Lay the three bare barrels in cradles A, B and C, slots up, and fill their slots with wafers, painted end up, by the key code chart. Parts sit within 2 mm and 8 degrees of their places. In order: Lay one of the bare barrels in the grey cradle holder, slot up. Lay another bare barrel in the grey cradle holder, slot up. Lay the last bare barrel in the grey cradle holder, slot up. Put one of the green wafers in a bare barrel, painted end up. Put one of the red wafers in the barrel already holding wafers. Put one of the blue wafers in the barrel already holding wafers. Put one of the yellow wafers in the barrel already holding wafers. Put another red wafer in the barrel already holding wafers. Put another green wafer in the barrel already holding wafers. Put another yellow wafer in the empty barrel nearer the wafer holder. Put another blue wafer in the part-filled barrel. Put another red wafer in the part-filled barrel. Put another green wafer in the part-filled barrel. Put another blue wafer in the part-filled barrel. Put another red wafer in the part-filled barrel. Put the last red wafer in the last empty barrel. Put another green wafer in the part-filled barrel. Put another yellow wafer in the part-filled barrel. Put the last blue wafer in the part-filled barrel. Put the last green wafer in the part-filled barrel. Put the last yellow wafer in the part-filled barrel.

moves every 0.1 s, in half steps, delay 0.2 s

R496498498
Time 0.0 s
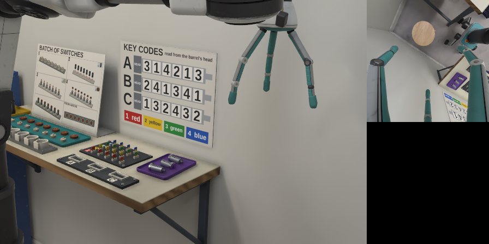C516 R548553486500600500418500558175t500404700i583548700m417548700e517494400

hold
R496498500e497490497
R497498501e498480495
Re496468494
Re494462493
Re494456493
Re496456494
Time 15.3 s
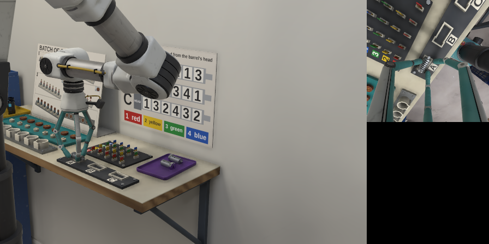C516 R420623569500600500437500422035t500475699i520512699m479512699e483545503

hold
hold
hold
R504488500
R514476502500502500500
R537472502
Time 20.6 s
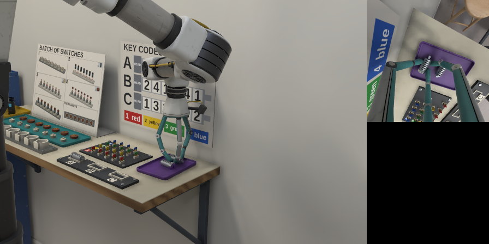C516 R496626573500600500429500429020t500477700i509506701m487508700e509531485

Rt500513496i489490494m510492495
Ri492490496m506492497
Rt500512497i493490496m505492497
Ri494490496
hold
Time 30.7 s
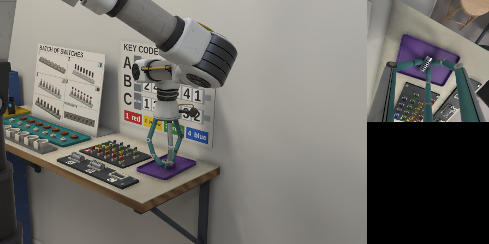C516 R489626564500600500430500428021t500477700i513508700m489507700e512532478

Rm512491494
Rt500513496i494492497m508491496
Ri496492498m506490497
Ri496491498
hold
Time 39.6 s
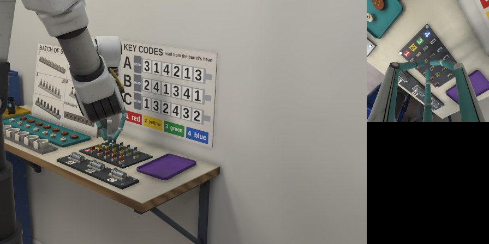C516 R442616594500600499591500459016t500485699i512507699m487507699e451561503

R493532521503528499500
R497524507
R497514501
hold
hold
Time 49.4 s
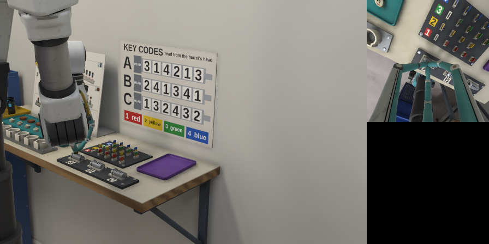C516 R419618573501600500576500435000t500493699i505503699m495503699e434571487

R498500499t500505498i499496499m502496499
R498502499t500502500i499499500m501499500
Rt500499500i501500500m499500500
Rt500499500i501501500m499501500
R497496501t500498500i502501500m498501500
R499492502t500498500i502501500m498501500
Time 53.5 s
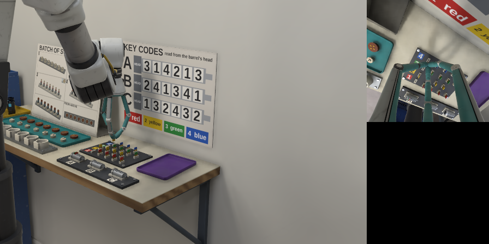C516 R443618606500600501577500436000t500494699i505504699m495504699e445552515

R437494407e474554428
R434498401e471554425
R434498401e469548424
R437498407e470540431
R445498419e472530441
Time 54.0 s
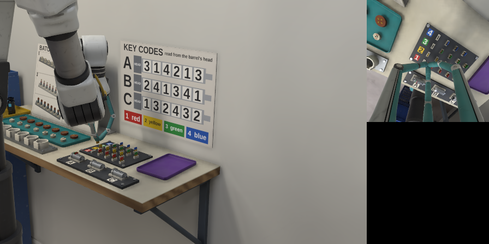C516 R431615588500600501577501436000t500494699i505504699m495504698e441563501

R455504435497502501500e478524452
R465506451
R477510469
R488510483498500499500
hold
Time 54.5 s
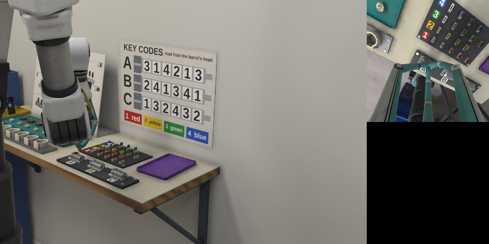C516 R421616573500600501576501435000t500494699i505504699m495504698e435571488

R498504499498500499500
hold
hold
hold
R496500500
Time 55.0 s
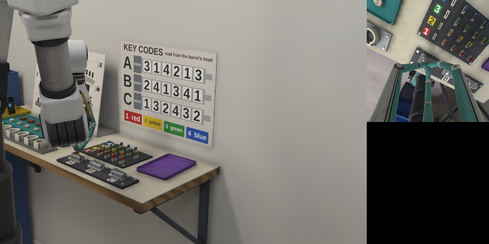C516 R421618572500600500576500435000t500494699i505504699m495504698e434571486

R496504500
R496506500
R498506499
R498504499
hold
hold
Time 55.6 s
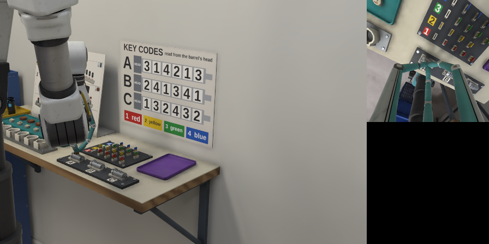C516 R420618572500600500576500435000t500494699i505504699m495504698e434571486

hold
R498500499t500506498i495496498m504496498
R498502499t500502499i498499499m502499499
Rt500499500i501500500m499500500
Rt500499500i501500500m499500500
R497496501t500498500i502501500m498501500
R497490501t500498500i502501500m498501500
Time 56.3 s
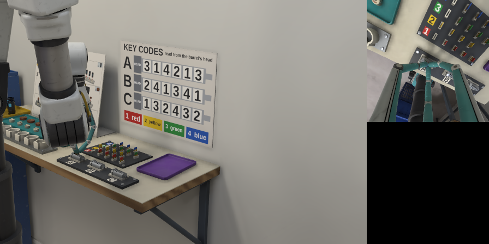C516 R420619572500600500576500435002t500493699i505505699m495505699e434571486

R504486511t500494500i505502500m495502500
R511484523
R521488541i504501501
R528492557m498500501
R537496572e527470561
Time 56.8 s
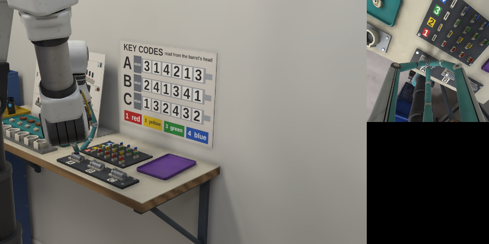C516 R421618573500600500576500435013t500486700i510507699m490507699e434571487

R545498583e532462568
R546502581503498499500
R541508574
R527518552
R516526532
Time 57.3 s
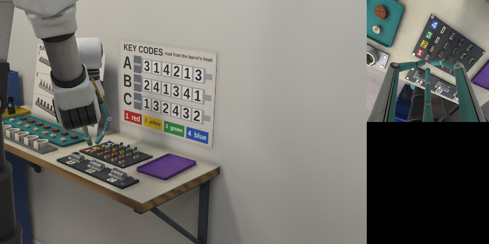C516 R430617588500600499577499436016t500486700i512507700m488507700e439564500

R507528514
R502520505
R497510501
R496504498500500500500
hold
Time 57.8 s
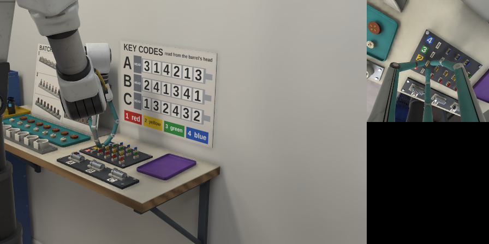C516 R434622596500600500577500436016t500486700i512507700m488507700e441561506

R498498499
hold
Rt500503500i497498500m503499500
Rt500505500i495497500m505497500
Rt500505500i495497500
Rt500505500i495497500m505497500
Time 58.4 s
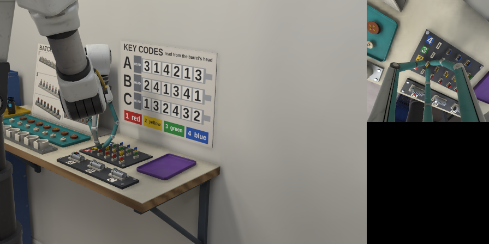C516 R434623596500600500577500436016t500486700i512507700m488507700e441561505

Rt500505500i495497500m505497500
Rt500501500i495497500m505497500
Rt500504498i496497498m504497498
Rt500508496i491494495m508494495
R498498499t500508497m508495495
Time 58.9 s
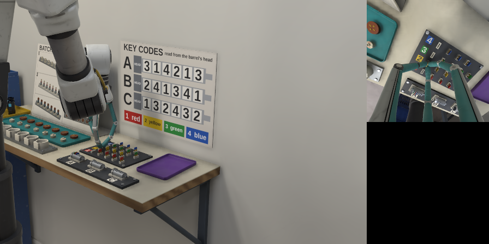C516 R434623596500600500577500436002t500492700i506504701m494504700e441561505

R498492499t500508498i491494496m509495496
R496484498
R494470493
R491462487t500508497
R482462467
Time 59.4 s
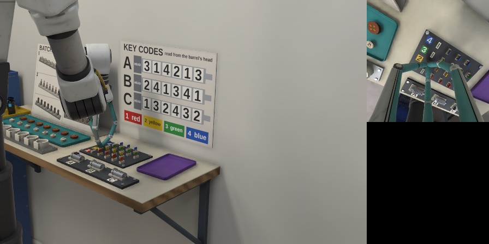C516 R434622596500600500577500436000t500493700i504503700m495503699e441561505

R472472447e494524462
R460484424e489534444
R456492414e485538433
R455496415498502499500e480536433
R458500423
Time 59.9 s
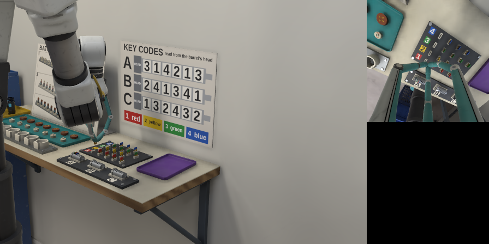C516 R430616588500600501577500436000t500493699i504503700m495504699e439564499

R467502438
R473508454
R484510473
R491510487
R495506496
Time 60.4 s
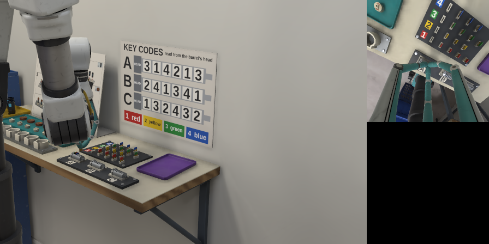C516 R423616574500600501576500435000t500493699i504503700m495504699e435571487

hold
hold
hold
R498502499
R498506499
R498508499
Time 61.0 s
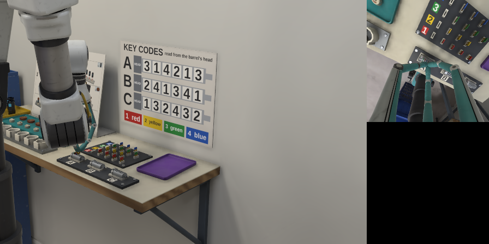C516 R421617571500600500576500435000t500493699i504503700m495504699e434572485

R498506499
hold
hold
hold
R497500501t500506498i493495497m507496497
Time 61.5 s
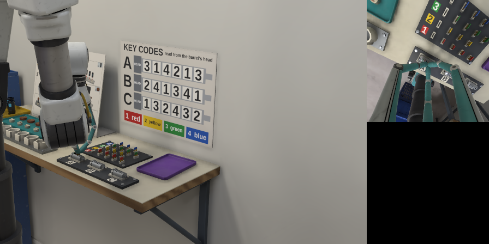C516 R422619571500600500576500435000t500493699i504503700m495504699e434572485

R497502501t500502499i498498499m502498499
Rt500499500i501500500m499500500
Rt500499500i501501500m499501500
R496494498t500498500i502501500m498501500
R498490499t500498500i502501500m498501500
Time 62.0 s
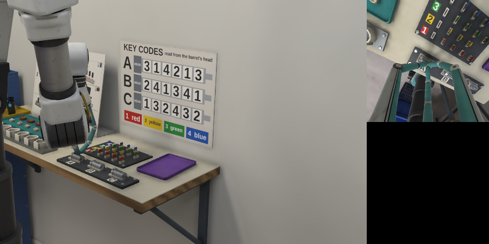C516 R422619571500600500576500435002t500492700i505504700m494504699e434572485

R507486508t500495500i506503500m495502500
R519486520i506503500m495502500
R534488536t500497500e525486531
R545494545i502500500e532482539
R554500554
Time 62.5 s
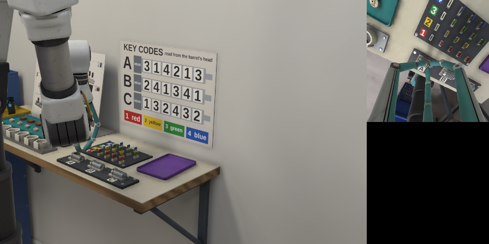C516 R423618572500600500576500435013t500487700i511507700m489506699e435571486

R554508554500498500500
R544518543
R529526529
R512528512
R502520505
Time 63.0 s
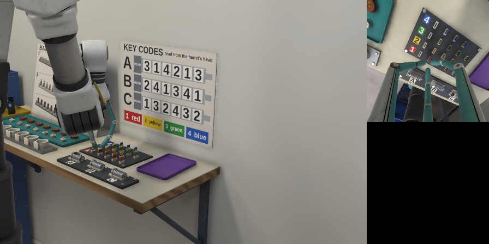C516 R435619583500600499577500436016t500486700i513507700m488507699e441567495

R498510499
R498504499
hold
hold
hold
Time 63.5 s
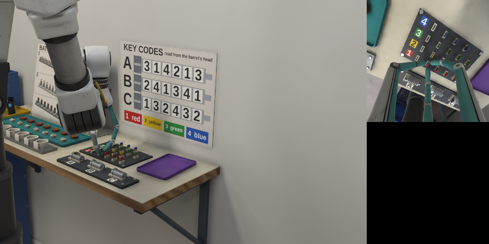C516 R436623584500600500577500436016t500486700i513507700m488507699e442567495

Rt500505500i495497500m504497500
hold
Rt500505500i495497500m504498500
Rt500505500i495497500m505498500
Rt500505500i495497500m504498500
Rt500501500i499499500m505497500
Rt500505498i495496497m504496498
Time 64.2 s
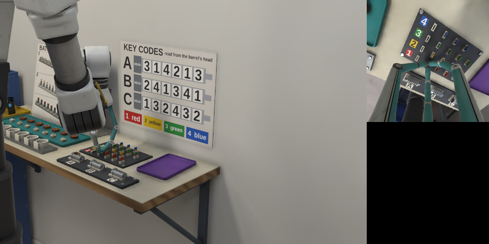C516 R436623584500600500577500436004t500492700i507504700m493505700e442567495

Rt500509496i491494495m508494495
R497494501m507495496
R497488501t500509497i491494496m508494496
R495476497i492493496
R493466492
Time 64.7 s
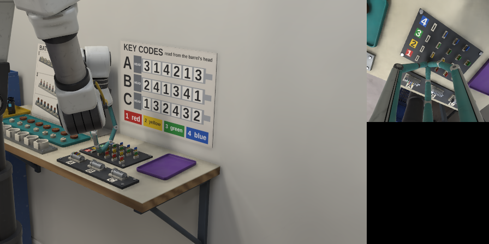C516 R436623584500600500577500436000t500493699i504503699m495504699e442567495

R481462480e498504490
R465466462
R449478448
R444488441500502500500
R446496444
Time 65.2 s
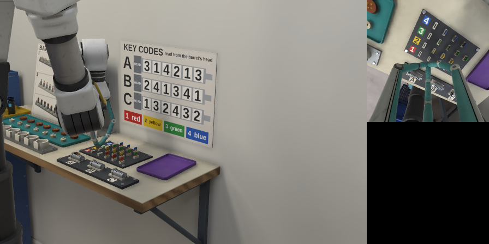C516 R433617582500600500577500436000t500493700i504503699m495504699e441567494

R456502453
R469508468e490510473
R482510483
R492510494
Ri493492496
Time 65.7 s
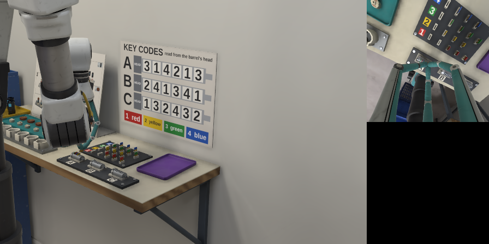C516 R423616571500600501576500435000t500493700i504503699m495504699e435572485

hold
hold
R496500498
R496504498
R496506498
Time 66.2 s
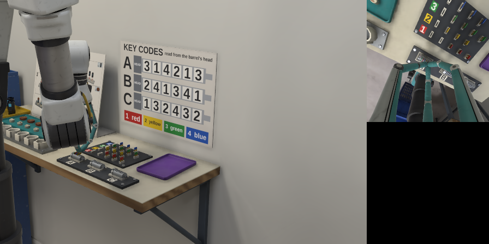C516 R423617570500600500576500435000t500493700i505503699m495504699e435572484

R498506499
hold
R497502501
hold
hold
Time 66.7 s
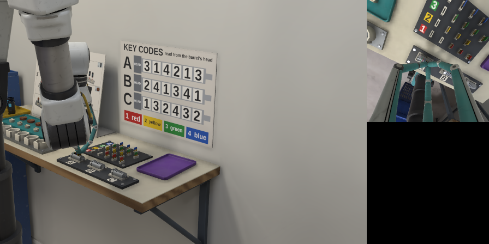C516 R423619570500600500576500435000t500493700i505503699m495504699e435572484

Ri494492497
Rt500506498i495494498m506495497
R498500499t500502499i498498499m502498499
Rt500499500i500501500m499500500
R498502499t500499500i501501500m499501500
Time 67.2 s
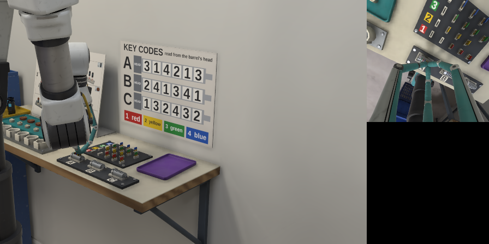C516 R422619570500600500576500435000t500493700i505503700m495504699e435572484

Rt500499500i502501500m498501500
R498496499t500498500i502501500m498501500
R499490502t500495500i505503500m495502500
R508486512t500495500i506503500m495502500
R519484526
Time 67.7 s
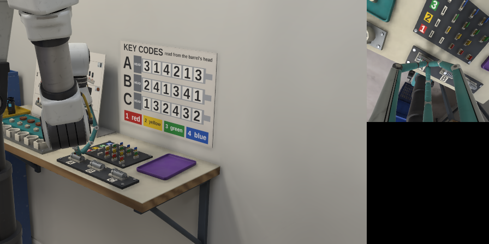C516 R423619570500600500576500435006t500490700i507505700m493505699e435572484

R535488543m498501500
R550492559e531478552
R566496577e543468564
R576498588
R576500588
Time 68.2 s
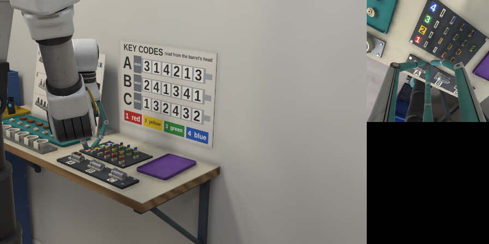C516 R429617578500600500576500435016t500486700i513508700m488507699e438570490

R567504579
R550516559503498499500
R532526539
R516530518
R506522507
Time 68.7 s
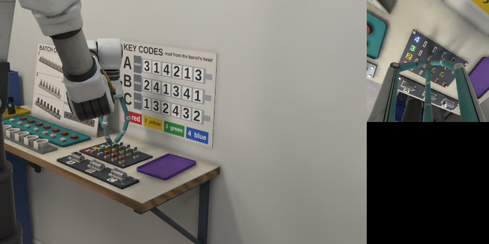C516 R444619595500600499577500436016t500486700i513508700m488507699e445561504

R499512502
hold
hold
R498498499500500500500
hold
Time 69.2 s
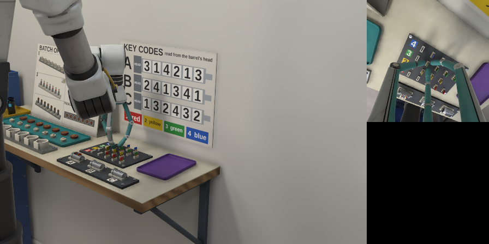C516 R446623596500600500577500436016t500486700i513508700m488507699e446560505

Rt500504499i497498499m502499500
Rt500506499i495497499m504498500
Ri495497500m504498500
Rt500504500m504497500
Rt500504500i497498500m504497500
Ri496497500m504497500
Rt500501500i499499500m501499500
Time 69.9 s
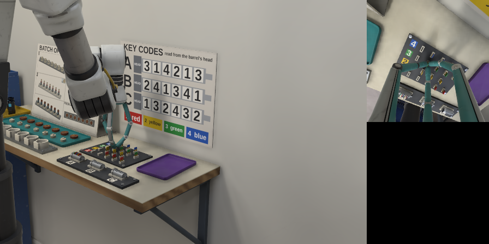C516 R446623596500600500577500436005t500492699i508505700m492505699e446560505

Rt500504498i495497497m505496497
Rt500507497i493495496m508495496
R498492499m507495497
R496482498t500507498i494495498
R491466491m506495498e505500498
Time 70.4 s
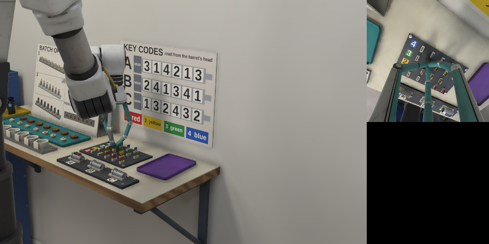C516 R446623596500600500577500436000t500493699i505504699m495504699e446560505

R482458481i494494498
R466464460i494494497m506494497
R449474439
R431488420
R425494410e466542431
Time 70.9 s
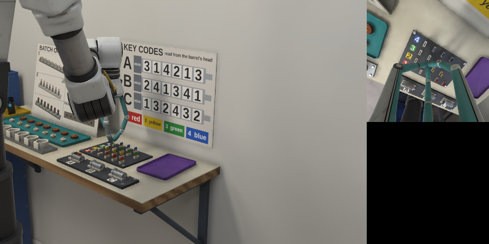C516 R443616592500600501577500436000t500493699i505503699m495503699e446561504

R427498411498502499500e468538432
R435500421e471530438
R446502435e474522451
R457504451i495494497m505494497
R472508469
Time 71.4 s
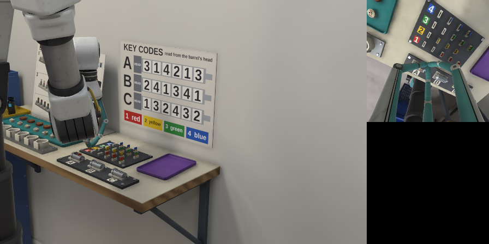C516 R429615576500600501576500436000t500493699i505503699m495503699e439570489

R485510484
hold
R496504498
hold
hold
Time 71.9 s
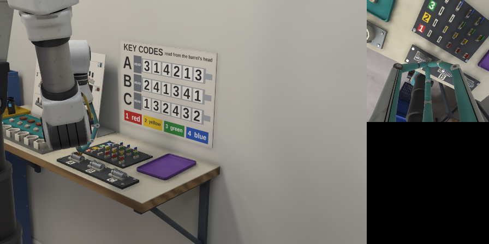C516 R424617569500600500576500435000t500493699i505503699m495503699e436572483

Rt500508497i496494498m504494498
hold
R498502499
R498504499
R498506499
R498506499
